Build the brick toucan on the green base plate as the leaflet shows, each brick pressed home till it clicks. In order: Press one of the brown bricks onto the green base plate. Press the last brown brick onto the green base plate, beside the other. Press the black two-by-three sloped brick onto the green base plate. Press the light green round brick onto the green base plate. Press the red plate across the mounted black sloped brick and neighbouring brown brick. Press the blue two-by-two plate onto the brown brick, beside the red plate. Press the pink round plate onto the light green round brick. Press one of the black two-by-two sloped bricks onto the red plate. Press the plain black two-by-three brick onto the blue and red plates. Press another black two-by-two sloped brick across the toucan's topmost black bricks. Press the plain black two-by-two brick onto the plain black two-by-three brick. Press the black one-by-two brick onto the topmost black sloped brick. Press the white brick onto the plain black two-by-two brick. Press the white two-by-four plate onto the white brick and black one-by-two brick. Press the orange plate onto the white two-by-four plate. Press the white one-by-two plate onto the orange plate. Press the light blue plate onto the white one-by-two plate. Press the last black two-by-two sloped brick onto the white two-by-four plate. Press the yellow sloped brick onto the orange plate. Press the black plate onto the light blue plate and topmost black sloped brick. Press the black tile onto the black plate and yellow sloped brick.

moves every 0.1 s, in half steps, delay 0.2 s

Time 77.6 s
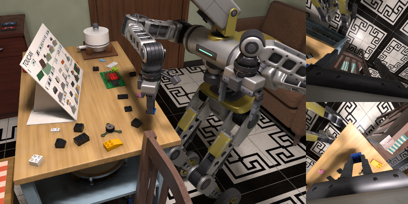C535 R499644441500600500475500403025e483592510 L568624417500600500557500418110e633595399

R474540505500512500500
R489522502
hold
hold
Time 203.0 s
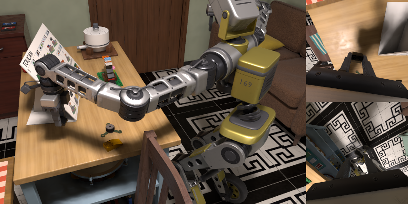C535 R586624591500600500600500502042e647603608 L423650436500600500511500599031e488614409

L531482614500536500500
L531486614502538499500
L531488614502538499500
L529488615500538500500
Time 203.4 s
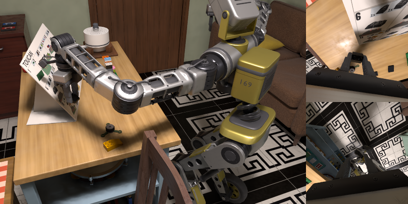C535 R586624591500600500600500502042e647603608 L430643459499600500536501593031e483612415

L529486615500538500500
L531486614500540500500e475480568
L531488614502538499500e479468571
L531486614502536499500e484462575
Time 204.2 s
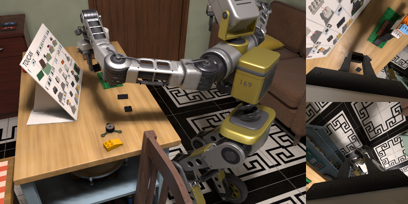C535 R586624591500600500600500502042e647603608 L444637512500600499583500556031e473603450

L527502604501524502500
L524510592500518500500
L517518563500512500500
L511522536501508502500
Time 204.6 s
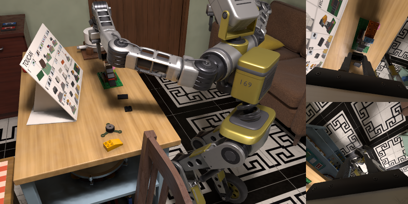C535 R586624591500600500600500502042e647603608 L449637533500600500591500541031e474600465

L504516514
L500506504
hold
hold
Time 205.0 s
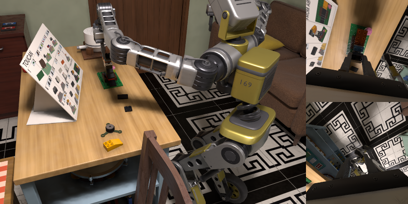C535 R586624591500600500600500502042e647603608 L451640540500600500593500536031e475601474

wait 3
L501510497508500512500
L501520494515502523500
L502526496514502522500
L502524499508500512500
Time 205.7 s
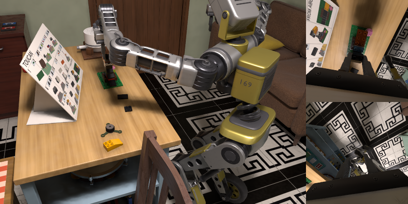C535 R586624591500600499600500502042e647603608 L451642540493600504593505536031e475602472

L501518502503500505500
L500510500
L496504498
L493502500
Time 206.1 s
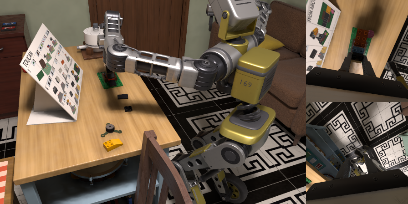C535 R586624591500600499600500502042e647603608 L452646540485598509593511536031e473604465

L494502502
L496502505499500498500
L498502504496500493500
L501502502491500487500
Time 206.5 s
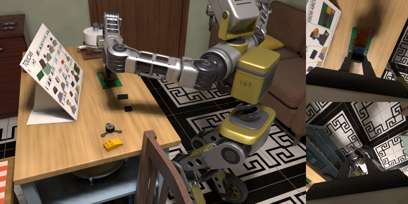C535 R586624591500600500600500502042e647603608 L451646540485598509593511536031e473605465

L503502501488500482500
L500506500487500480500
L500514500491500487500
L499524498
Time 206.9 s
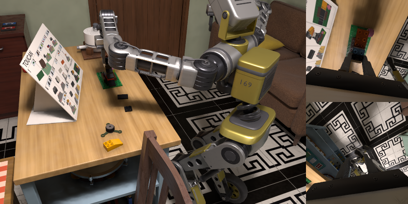C535 R586624591500600500600500502042e647603608 L450647540496600503593503536031e474604470

L501522497499500498500
L501520497
L500512500
L500504500
L500502500500500500500
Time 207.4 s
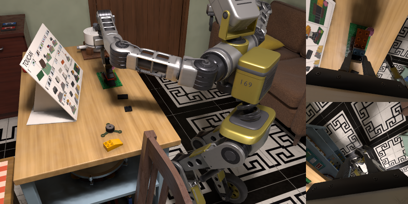C535 R586624591500600500600500502042e647603608 L450648540500600501593500536031e474605473

hold
hold
hold
L500502500500500500511
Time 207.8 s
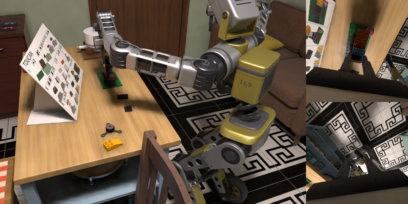C535 R586624591500600500600500502042e647603608 L450648540500600500593500536031e474605473

hold
hold
hold
L500496500
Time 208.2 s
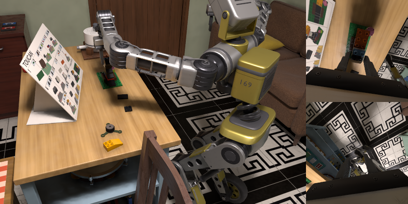C535 R586624591500600500600500502042e647603608 L450648540500600500593500536042e474605473

L500474500
L503450493500502500510
L517440467500508500500
L531448434500514500500
L543464408500520500500e491480398
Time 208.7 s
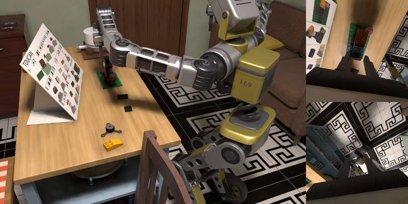C535 R586624591500600499600500502042e647603608 L451641539500600500594500534052e474601470

L550482394500526500500e497486385
L554494389499530498500e505500382
L555500386499532498500e513512387
L555502386499536498500e521516389
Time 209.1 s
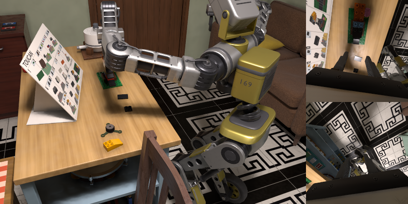C535 R586624591500600499600500502042e647603608 L461634519499600501598501518052e474599447

L553502387499540498500
L546504384499540498500
L540508381497540499500
L529510379497542499500
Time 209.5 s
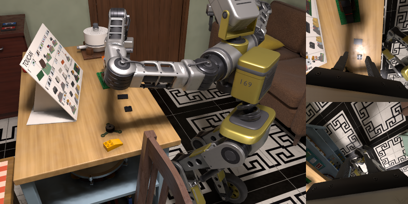C535 R586624591500600499600500502042e647603608 L471634497499600501600501495052e478602429

L517514379499542498500
L502520377499542498500
L492522377499542498500
L480526382499538498500
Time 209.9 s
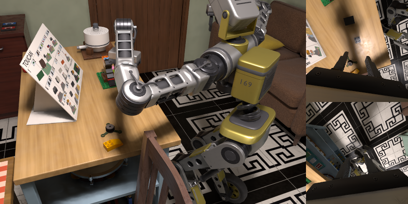C535 R586624591500600499600500502042e647603608 L477636471499600501594501465052e491609406

L473532384499536498500
L468540388498534501500e585504452
Re500500500 L466546393498532501500e584476460
L471554407498526501500e572462472
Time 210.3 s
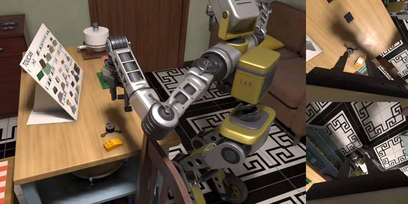C535 R586624591500600499600500502042e647603608 L473643443501600501578500437052e514617388

L477562427498522501500e551472483
L485556455498516501500e528490491
L493544478500508500500
L496524493500504500500
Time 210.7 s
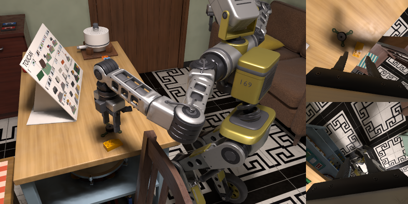C535 R586624591500600500600500502042e647603608 L467654425500600500566500425052e525611384

L499508498
hold
hold
L495526503500504500500
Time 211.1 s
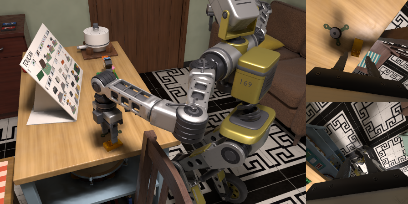C535 R586624591500600500600500502042e647603608 L466660422500600500562500422052e527611383

L491550504501510502500
L494554502
L498542501500504500500
L501524502
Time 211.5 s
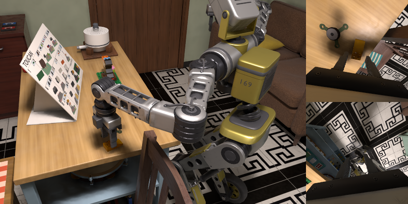C535 R586624591500600500600500502042e647603608 L465667423500600500559500419052e526611384

hold
hold
L500500500500500500467
hold
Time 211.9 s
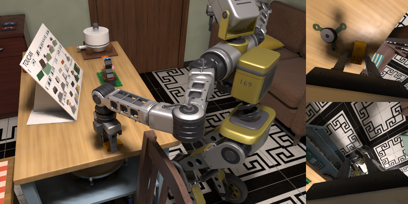C535 R586624591500600500600500502042e647603608 L465671423500600500558500419052e526610384

hold
hold
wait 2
L500472500500498500500
L499442506500494500500e500504500
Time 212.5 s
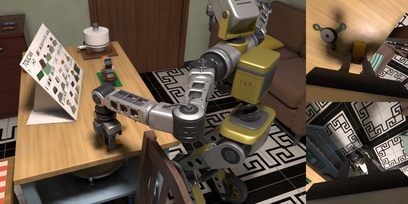C535 R586624591500600500600500502042e647603608 L465671423500600500558500419031e526610384

L496418524500488500500e482508505
L493408545500482500500e458510513
L489416574500476500500
L486438600499472498500
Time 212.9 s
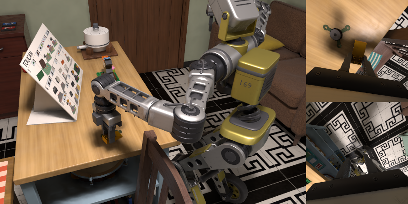C535 R586624591500600500600500502042e647603608 L465660425500600500562500421031e524611384

L482458616499468498500
L481474622500464500500
L482482623501462502500
L483486625501460502500
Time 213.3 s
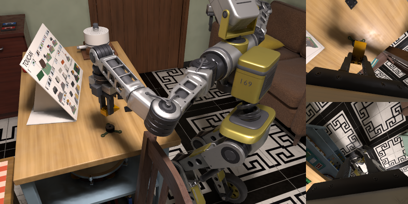C535 R586624591500600500600500502042e648602608 L462645445500600500577499436031e506612393

L482488626500458500500
L481488625500458500500
L481486625501458502500
Re502500499 L483486625503458501500e453474604
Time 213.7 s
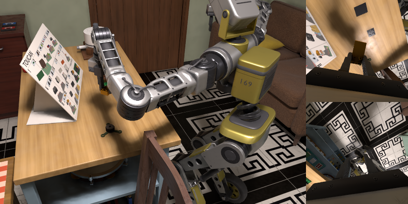C535 R586624591500600500600500502042e648602608 L457642476500600499594499465031e482613417

L483488625503460501500e467450600
L481484625501460502500e475452609
L481486625501462502500e484456615
L481488625501464502500e495460620
